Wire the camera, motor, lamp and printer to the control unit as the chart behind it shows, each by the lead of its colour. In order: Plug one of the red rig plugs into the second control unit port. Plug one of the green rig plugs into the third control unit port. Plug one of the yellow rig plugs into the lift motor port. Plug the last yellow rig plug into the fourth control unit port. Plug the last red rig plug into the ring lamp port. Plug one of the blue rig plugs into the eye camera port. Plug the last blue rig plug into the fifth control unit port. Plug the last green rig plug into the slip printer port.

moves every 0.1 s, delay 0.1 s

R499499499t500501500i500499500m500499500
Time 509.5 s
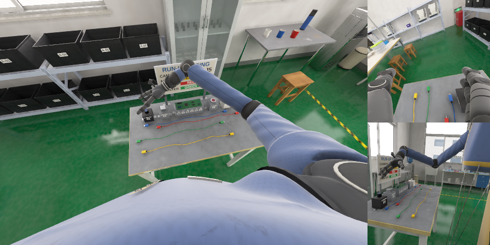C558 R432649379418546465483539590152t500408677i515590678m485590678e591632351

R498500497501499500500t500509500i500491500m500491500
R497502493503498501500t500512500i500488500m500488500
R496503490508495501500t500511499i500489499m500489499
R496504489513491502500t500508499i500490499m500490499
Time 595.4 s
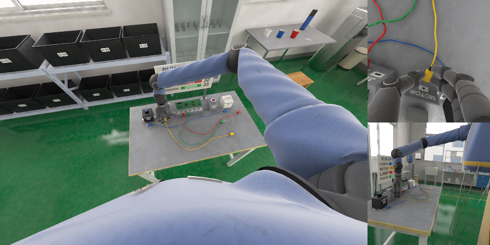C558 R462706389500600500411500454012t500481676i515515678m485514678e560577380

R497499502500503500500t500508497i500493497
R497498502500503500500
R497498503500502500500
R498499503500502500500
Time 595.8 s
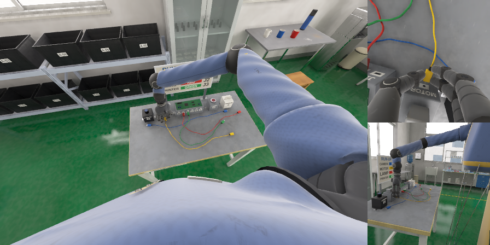C558 R461706391500600500410500457011t500481676i515515678m485514678e559577380

R499499503
R499499503
R498499503
R498499504
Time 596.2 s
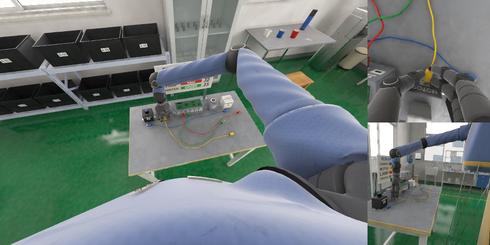C558 R460706393500600500409500459011t500481676i515515678m485514678e558578380

R498499505t500509497i500492497m500493497
R498499506t500510496m500492497
R499499507t500511496i500490497m500491497
R498499509
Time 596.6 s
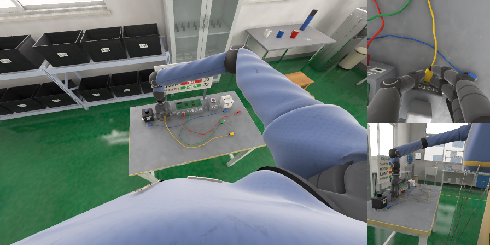C558 R460706394500600499409500459011t500482676i515515678m485514678e558578381

R498499510
R497499509i500490496
R499499499
hold
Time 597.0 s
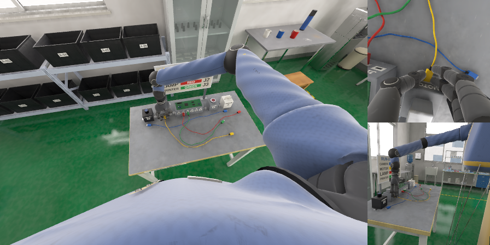C558 R460706396500600499409500459011t500482676i515516679m485515678e557578381

hold
R499499500
hold
hold
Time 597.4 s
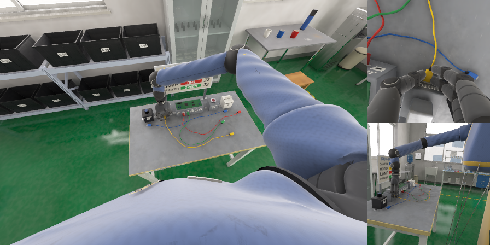C558 R460706395500600500409500459010t500482676i515515678m485515678e558578380

R499499499
hold
hold
hold
hold
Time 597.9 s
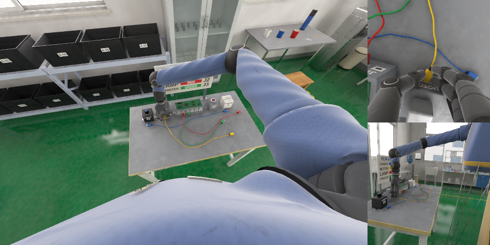C558 R460706394500600500409500459010t500482676i515515678m485515678e558578380

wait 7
Rm500490496
Rt500508497i500493497m500493497
Rt500502499i500500499m500500499
Rt500497501i500504500m500505500
Rt500497501i500505500m500505500
Rt500497501i500505500m500505500
Rt500497500i500503500
Ri500501500m500501500
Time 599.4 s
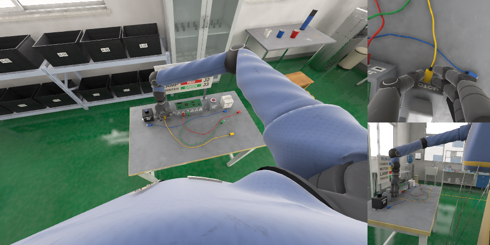C558 R460706394500600500409500459018t500479677i515520678m485519678e558578380

R500499499
R500499498
hold
R500495497
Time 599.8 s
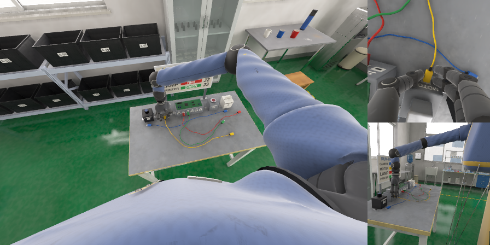C558 R460706394500600500409500459021t500477677i515521678m485521678e558578380

R500489495t500496500i500503500m500503500
R501482487t500497500
R505477478501501500500t500499500
R517479470503505502500
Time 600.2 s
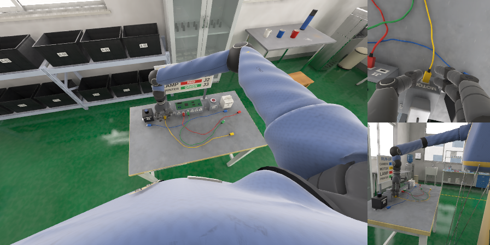C558 R461700390500600500409500459026t500474677i515523678m485523678e560576380

R531484465506510504500e546495497
R546492471509515506500e559492494
R555498480511519508500e570498488
R558502485511521510500e576510479
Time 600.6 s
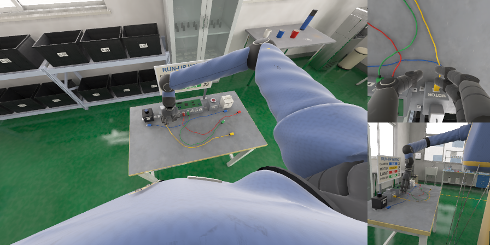C558 R477695378493599513403496476026t500475677i515524678m485524678e579572380

R558502487511522510500e575513474
R558502487510522508500e569512472
R557502487508521507500e565510469
R556502488503521505500e560505469
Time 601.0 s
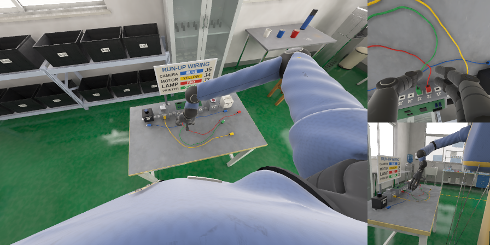C558 R503696373487594532402484508026t500475677i515524678m485524678e610576370

R557501489499521503500e553501469
R557501489495521502500e549494470
R557502489492521501500e545490471
R557501491489521500500e542487471
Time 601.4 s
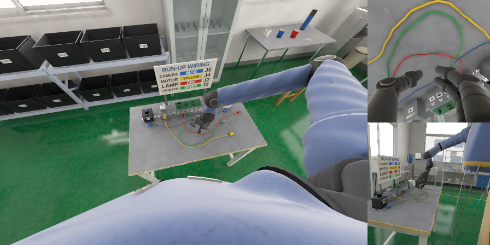C558 R529697369493594533411479540026t500475677i515524678m485524678e633576357

R558501491486522500500e542487468
R557500491486522500500e540486467
R557500491487521500500
R555500492489521500500
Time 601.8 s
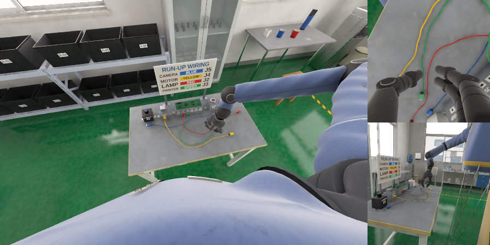C558 R555698364500599515430489570026t500475677i515524678m485524678e652570343

R553501492491520501500
R547503493493515501500e529493464
R541507495495510500500e523493471
R531512498497506500500
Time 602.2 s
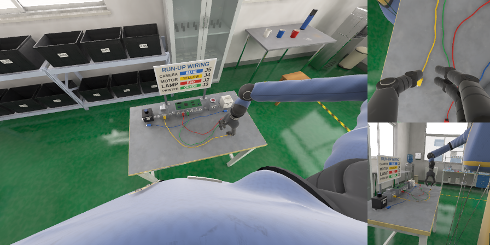C558 R578700361500600503451498587026t500475677i515524678m485524678e667567326

R522517500498504500500
R514516501
R508513502
R504509501
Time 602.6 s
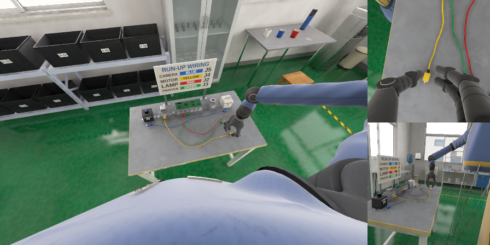C558 R587707361500600500455500589026t500475677i515524678m485524678e671568320

R501505500
hold
R499499499
hold
hold
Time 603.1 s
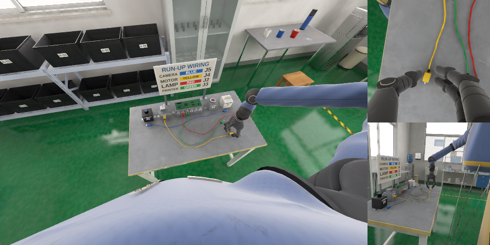C558 R588709362500600500455500589026t500475677i515524678m485524678e671569319

R502501500
R505504500500501500500
R506507500500502500500
R506510501500503500500
R505509500
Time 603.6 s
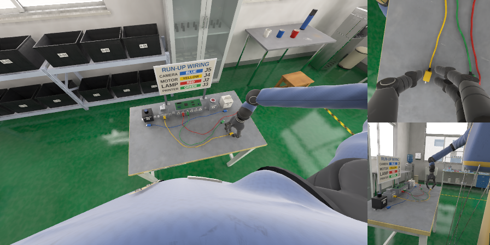C558 R590712362500600500457500590026t500475677i515524678m485524678e671570318

R503507500
R501504500
R500502499
Rt500505500i500495500m500496500
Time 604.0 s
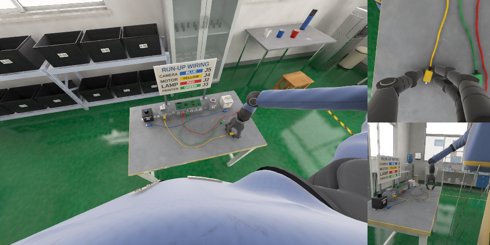C558 R592715363500600500458500591026t500475677i515523678m485523678e671571318

hold
hold
R500502500t500505500i500495500m500496500
Rt500505500i500495500m500496500
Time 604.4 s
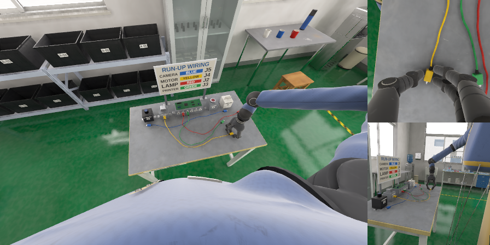C558 R592715363500600499458500591020t500478677i515519678m485520678e671571318

Rt500505500i500495500m500496500
Rt500501500i500501500m500496500
Rm500495500
Rt500506498i500496499m500498499
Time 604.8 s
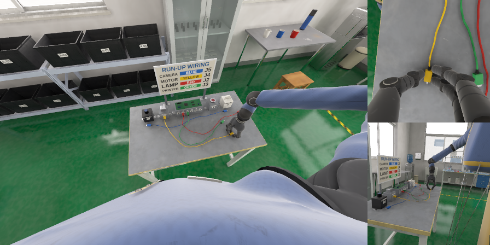C558 R593715363500600499458501591015t500479677i515516678m485516678e671571319

Rt500511496i500492498m500496498
Rt500515495i500490497m500493497
Rt500513495
Ri500492497
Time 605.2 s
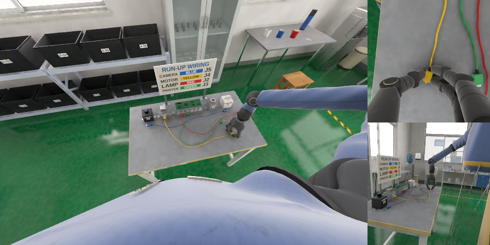C558 R592715363500600499458501591011t500481676i515514678m485515677e671571319

hold
Rt500511496
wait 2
R499499498t500510497i500494498m500494498
R499498498t500504498i500499499m500500499
R499497499t500497500i500506500m500505500
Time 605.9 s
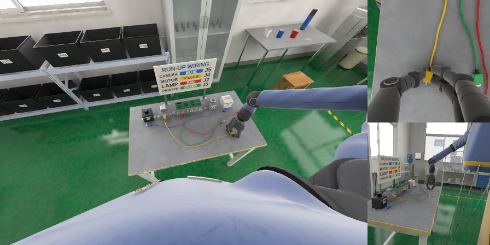C558 R592715363500600500458500591011t500482676i515514678m485515678e671571318

Rt500494500i500508500m500507500
R500498499t500494501i500508501m500506501
R502499499i500504501
R502501499i500501500m500501500e500499500
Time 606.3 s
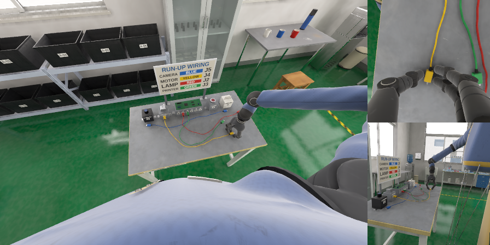C558 R593715363500600500458500591023t500476676i515522678m485522678e672571318

R500502499e499498502
Re500501500
Rt500505500i500495500m500496500
hold
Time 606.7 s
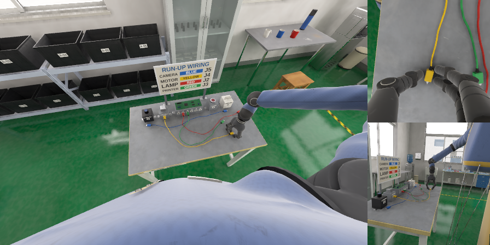C558 R593715363500600500458500591024t500476676i515523678m485523678e672570318

Ri500495500m500496500
Rt500505500i500495500m500496500
Rt500505500i500495500m500496500
Rt500506500i500495500m500496500
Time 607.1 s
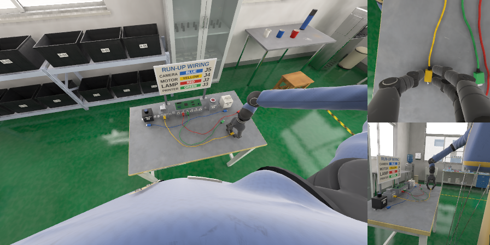C558 R593715363500600499458501591016t500479677i515517678m485518678e672570318

Rt500501499i500500499m500495500
Rt500506498i500497499m500498499
Rt500510496i500493497m500495498
Rt500514495i500491497m500494497
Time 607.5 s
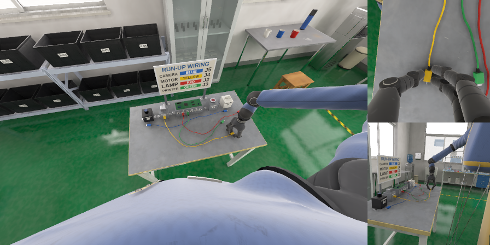C558 R593715363500600499458501591014t500479677i515516678m485515678e672570319

Rm500493497
hold
hold
R499497500t500510497m500494498
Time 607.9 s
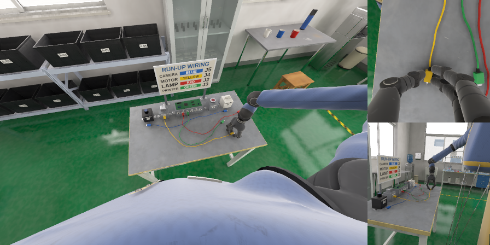C558 R593715363500600499458501591012t500481676i515515678m485515677e672570318

R499492499501500500500t500509497i500494498m500495498
R498482499501499500500t500507498i500495499m500496499
R496473500502498499500t500505498i500496499m500497499
R488469502506493498500
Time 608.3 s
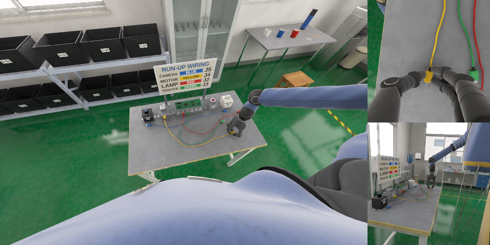C558 R593710363500600501457499590011t500482676i515515678m485516678e672569316

R478470506510486497500t500506498m500496499e499490504
R467480510513481496500i500495498m500495499
R460491512514479494500m500496499
R457498513515478494500m500495498
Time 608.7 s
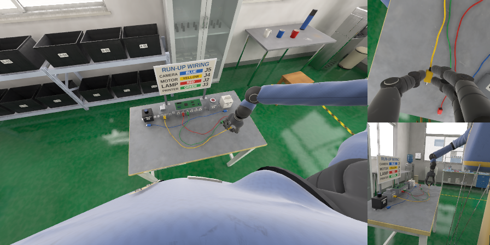C558 R584700366502599515441490580011t500482676i515515678m485516678e671566319

R456499514515477494500t500507498i500494498e481513523
R454499514512476494500e477511527
R451499516507474494500e471509531
R449500517502473494500e468505534
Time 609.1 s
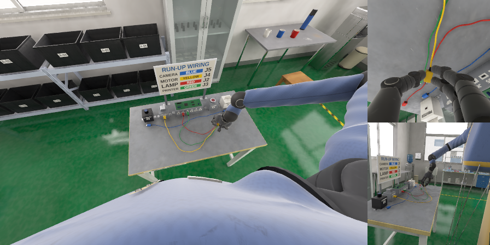C558 R562700374502593536413484547011t500482677i515515678m485516678e661571332

R448499518498473495500e466500534
R452498518492474496500
R456497518487476497500
R460498516485477498500
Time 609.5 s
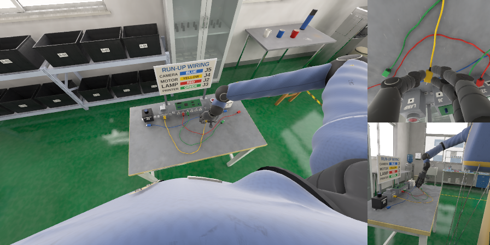C558 R543700382496595531401492513011t500482677i515515678m485516678e645571349

R462498516485479499500
R464499517486481500500e461496526
R467503517488484500500e462497524
R477509519492490500500
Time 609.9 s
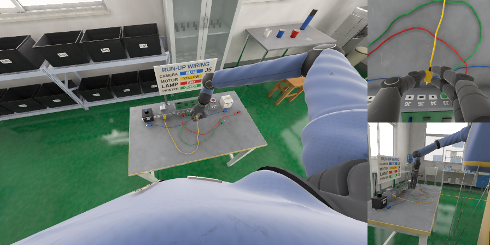C558 R524701390492600505403493478011t500482677i515515678m485516678e628569362

R487512520496495500500
R494509518t500505498i500496499m500496499
R496504514500500500500
R497501510
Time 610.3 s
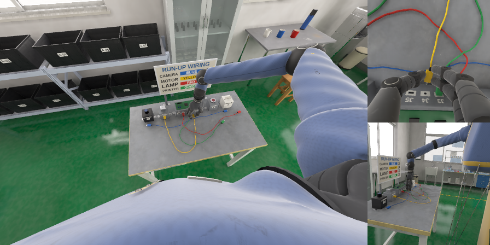C558 R519705398492600498404491472011t500482677i515515678m485516678e617570367

R497500507
R497499504
R498499503
Rt500506498i500495498m500496499
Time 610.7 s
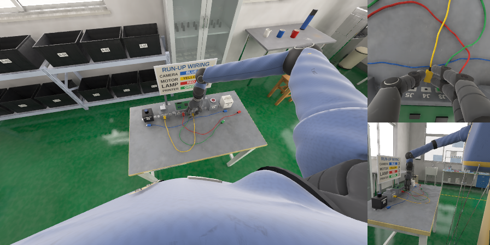C558 R518706401492600498404491472011t500482677i515515678m485516678e615571368

R499499500t500507498i500494498
Ri500495498
Rt500507497i500494498m500495498
Rt500506498i500496499m500496499
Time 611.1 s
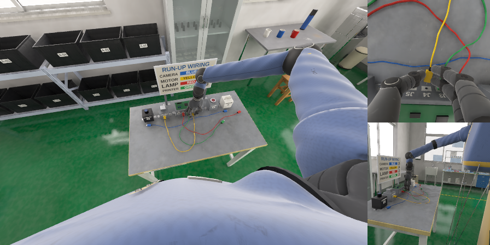C558 R518706402492600498404491472011t500482677i515514678m485516678e615571368

hold
hold
R499499499500498500500i500495498
R499499499500496500500
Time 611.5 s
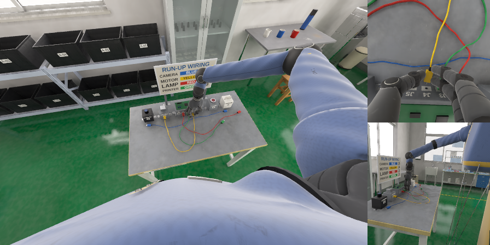C558 R518706402492600498405491472011t500482677i515515679m485516678e615571368

R499499499500495500500
R499499500500494500500
R499499499500495500500
R499499499500496500500
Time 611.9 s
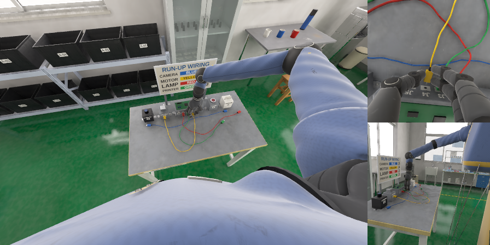C558 R518706402491600498407491464011t500482677i515514678m485515678e614570368

R499499499500497500500e497496502
Rt500508497i500494498m500495498e497496502
R499499499500499499500
hold
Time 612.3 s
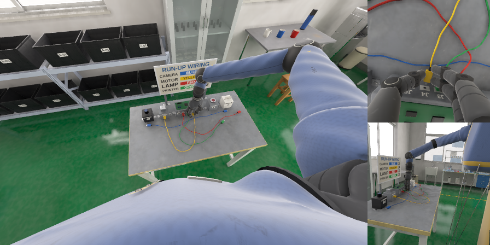C558 R518706402491600497408491461011t500482677i515514678m485515678e614569369

hold
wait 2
R499498500t500506498i500496498m500497499
R498498502500501500500
R498498503
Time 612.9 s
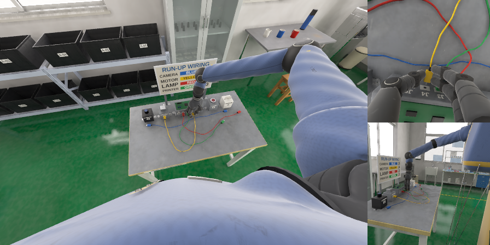C558 R518706402492600497408491461011t500482677i515514678m485516678e613569369

R498498502
R498498502
R498499503
R498499504
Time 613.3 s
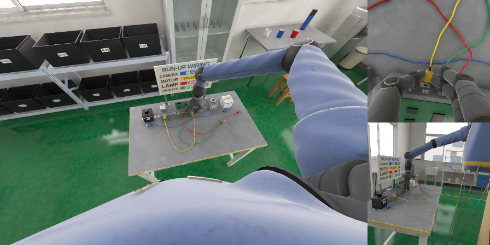C558 R518705404492600497408491461011t500482677i515514678m485516678e613569369

R498499503
R498499502t500507498i500495499m500496499
Rt500507497i500494498m500495498
Rt500508497
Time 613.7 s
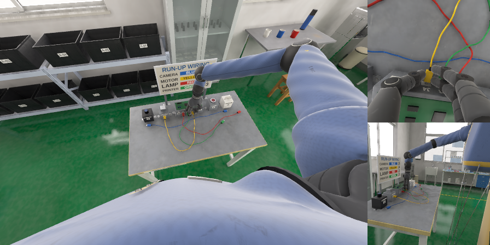C558 R518705405492600497408491461011t500482677i515515678m485516678e612569370

hold
Rt500509497i500493498m500493498
R498499503t500512495i500490496m500491497
R498499505
R498499506t500512495
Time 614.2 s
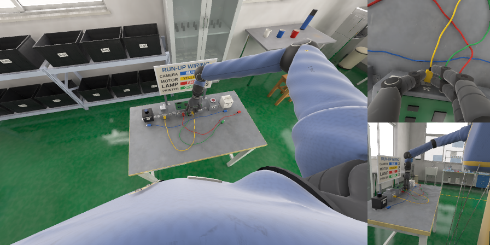C558 R518706406492600496408491461010t500483677i515514678m485516678e611569370

R497499508
R497499509501501500500
R497499510
R497499510
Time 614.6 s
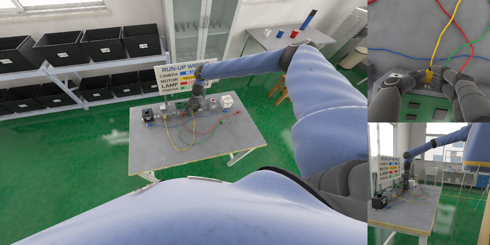C558 R517706408492600496408491462010t500483676i515515678m485516678e610569371

R496499511
R499499499
hold
hold
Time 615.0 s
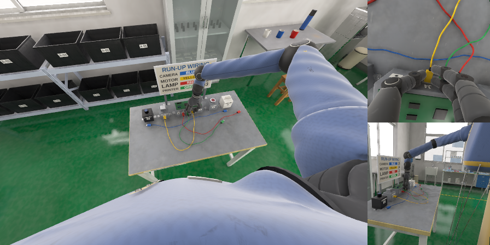C558 R517705408492600497408491462010t500483676i515514678m485516678e611570371

hold
hold
hold
hold
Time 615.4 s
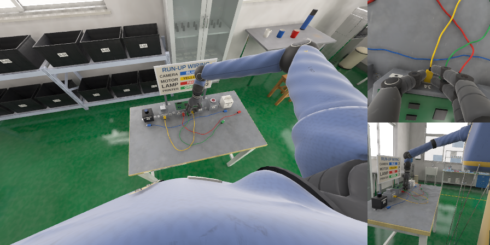C558 R518706407491600497408491462010t500483676i515514678m485516678e611569370

R499498499
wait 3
R499499499
Rt500507497i500495498m500495498
Rt500500499i500502499m500501499
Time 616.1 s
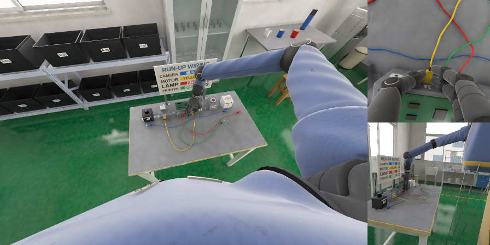C558 R518705407492600497408491462010t500483676i515514678m485516678e612569370

Rt500496500i500506500m500504500
Rt500496500i500506500m500504500
Rt500496501i500505501m500505501
Ri500502500
